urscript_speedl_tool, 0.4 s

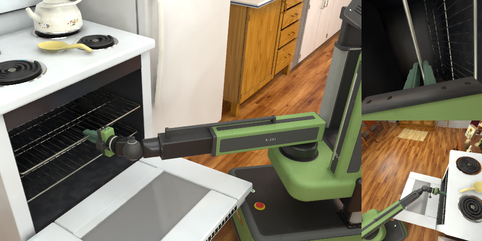R -371 850 1272, -79 13 59, 11 99 -8, 11. Camera 1451, 1 52 85, 100 -1 0

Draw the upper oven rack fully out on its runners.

speedl(in_tool([0.000, 0.028, -0.195, 0.00, 0.00, 0.00]), a=5)
rq_move(239)
